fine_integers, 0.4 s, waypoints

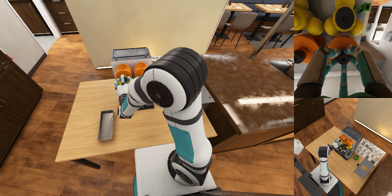R 582 243 328, 100 1 0, 0 61 79, 28, tips 0 -22 146, 20 -11 145, 17 15 146, -10 19 145, -21 -4 145. Base. Head -9 52. Camera 17 177 823, 61 -9 -78, -15 -99 0
58207,24294,32754,7090,14542,7179,2831,0,-2218,14562,2001,-1081,14543,1687,1493,14554,-992,1937,14516,-2080,-358,14516,0,0,0,-1498,8996

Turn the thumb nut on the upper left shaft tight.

58047,24348,32761,7165,14510,7263,4047,0,-3008,14523,2857,-1177,14506,2056,2305,14534,-1585,2585,14505,-2871,-720,14511,6,-11,-1,-1494,8998
